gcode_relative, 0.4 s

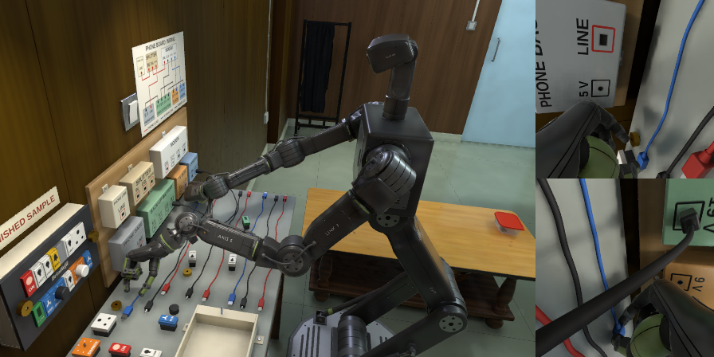R 658 -126 14, 4 -74 -67, 100 7 -1, 4, tips 15 33 124, 16 59 125, 6 44 72, -10 40 63, -21 39 58. L 660 391 43, 7 69 -72, -100 10 -1, 15, tips 15 -26 124, 15 -67 126, 6 -43 74, -10 -40 66, -21 -39 60. Base. Camera 215 1097 794, 13 -88 -46, -98 -17 5

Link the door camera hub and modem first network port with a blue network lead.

T1 G91 G1 X-0.1 Y-13.1 Z14.1 A0.0 B0.0 C0.0 S0.0
T1 M100 (thumb) 0.1 1.0 0.6
T1 M100 (index) 0.1 -1.2 0.8
T1 M100 (middle) 0.1 0.3 -3.8
T1 M100 (ring) 0.1 -0.1 -3.5
T1 M100 (little) 0.6 0.6 -2.6
T2 G91 G1 X0.0 Y0.0 Z0.0 A0.0 B0.0 C0.0 S14.3
